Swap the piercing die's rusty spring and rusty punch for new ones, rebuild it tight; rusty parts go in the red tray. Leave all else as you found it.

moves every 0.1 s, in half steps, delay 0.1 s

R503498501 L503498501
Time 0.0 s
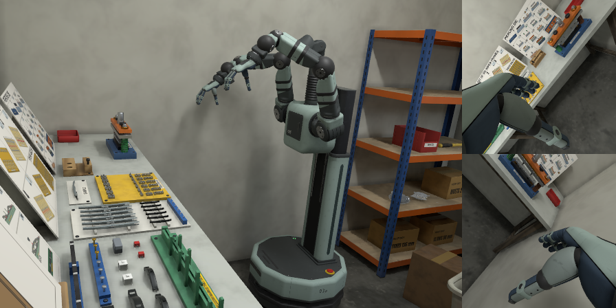C515 R478573751501600500406501465081t513490603i518589604m503590605r489590602e566512750 L511540642501600500594500534081t513510603i518411604m503411605r489410602e596514651

R503496501 L503496501
R501488502e496490500 L503490501e497490499
R501478502e496478500 L503478501e497480499
R503468501e496468500 L503468501e497470499
R503460501e498462501 L503460501e496464501
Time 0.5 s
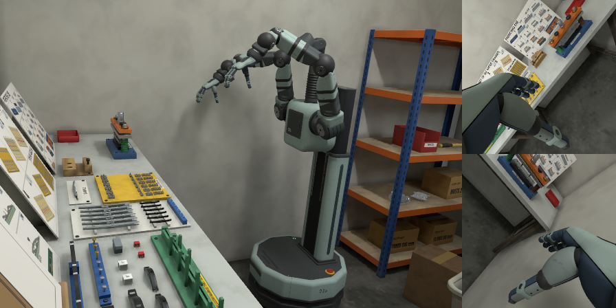C515 R478569751501600501406501466081t513490603i518589604m503590605r489590602e567508750 L511536641501600500594500534081t513510603i518411604m503411605r489410602e596510651

R503452501e499458503 L503452501e494458507
R503448501e499458503 L501446502e492458512
R503452501e498460501 L501452504e494458507
R501458502e496460500 L503458503e496460500
R503460501e496460500 L503460501e497460499
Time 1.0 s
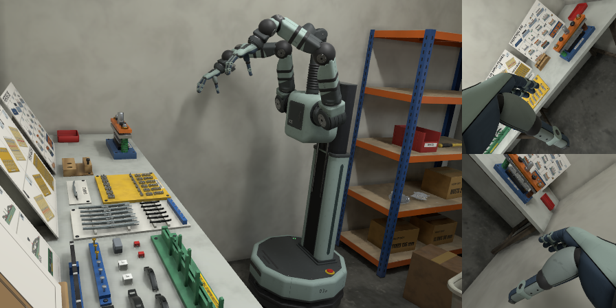C515 R478556752501600501406501466081t513490603i518589604m503590605r489590602e567497751 L511523642501600500594499534081t513510603i518411604m503411605r489410602e595498653

R503458501e496460501 L502458499e496460501
R503458501e496460501 L503460501e497460499
R503458501e496460501 L503458501e497460499
R503456501e496460501 L503456501e494460502
R503458501e496460500 L503458501e496460501
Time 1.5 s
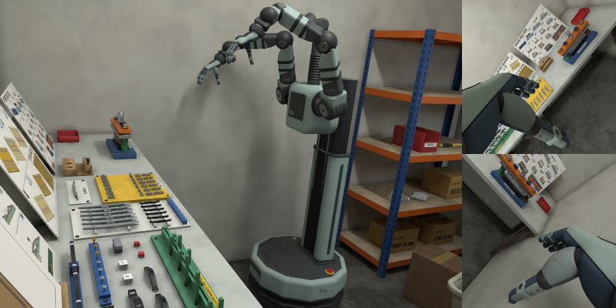C515 R478546751501600501406501466081t513490603i518589604m503590605r489590602e567488751 L511513641501600500594500534081t513510603i518411604m503411605r489410602e596489653

R501458502e496460500 L501458502e496460500
R503458501e496458500 L503456501e496458501
R503456501e496458501 L503456501e496458501
R503458501e496458500 L503458501e497460499
R503460501e496460500 L503460501e497460497
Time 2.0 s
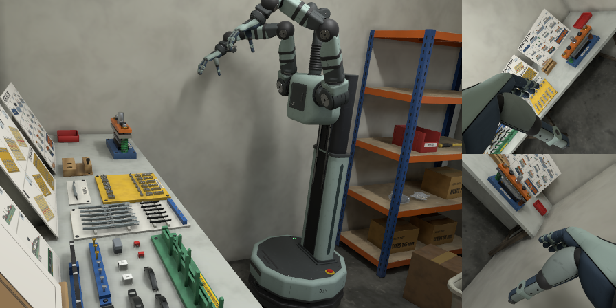C515 R478534751501600501406501466081t513490603i518589604m503590605r489590602e567476751 L511502641501600500594500534081t513510603i518411604m503411605r489410602e595478653

R503458501e496460500 L503458501e497460499
R503458501e496460500 L503458501e496460500
R501458502e496460500 L503458503e496460500
R503458501e496460501 L503458503e496460501
R503458501e496460501 L503460501e498460501
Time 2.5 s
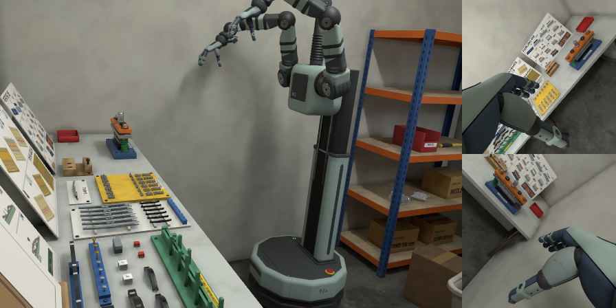C515 R478522751501600501406501466081t513490603i518589604m503590605r489590602e567463751 L511490641501600500594499534081t513510603i518411604m503411605r489410602e595464653

R503466501e495462498 L503466501e500462494
R503478501e492468497 L503476501e500470489
R503488501e495484498 L503488501e498484494
hold
hold
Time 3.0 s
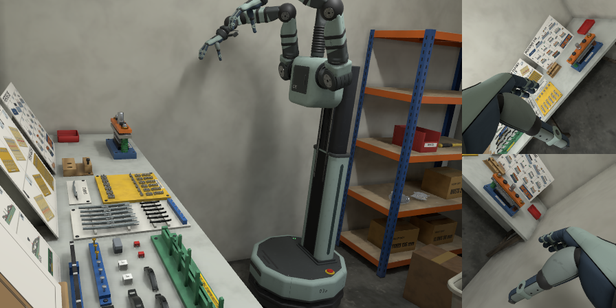C515 R478517751501600501406501466081t513490603i518589604m503590605r489590602e567456750 L511485641501600500594499534081t513510603i518411604m503411605r489410602e596458651

hold
hold
hold
L500504500498500501500
L497516497496500500500
L492532495492500497500
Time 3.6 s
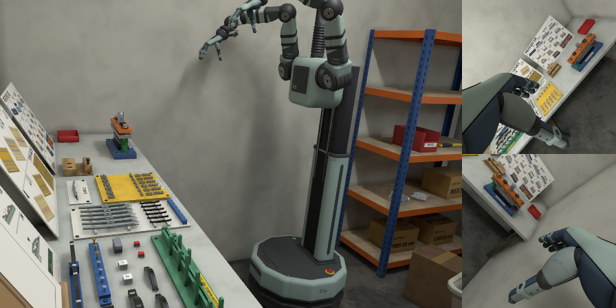C515 R478517752501600501406501466081t513490603i518589604m503590605r489590602e567456750 L511485641500600499594500534081t513510603i518411604m503411605r489410602e596458650

L485548495488502496500e495506491
L481562496486504497500e499506487
L483578500487506499500e500508483
L486592508487510499500e498512477
R503498501 L491602516489512500500e495514476
